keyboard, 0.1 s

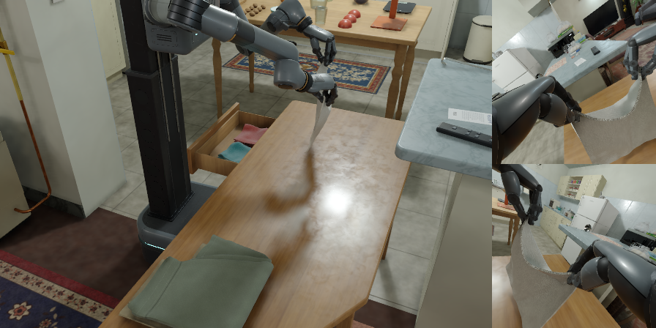R 246 689 1374, 24 89 38, 90 -35 24, 0, tips 17 41 124, 24 53 126, 6 53 126, -13 47 121. L 272 640 1560, 19 96 -19, -89 25 37, 0, tips 13 -40 124, 24 -52 125, 6 -53 126, -13 -47 121. Base. Camera 1657, -1 57 82, 100 1 0

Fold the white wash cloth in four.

R> r5 s1 k3 q2 j1 L> a4 f4 w4 e2
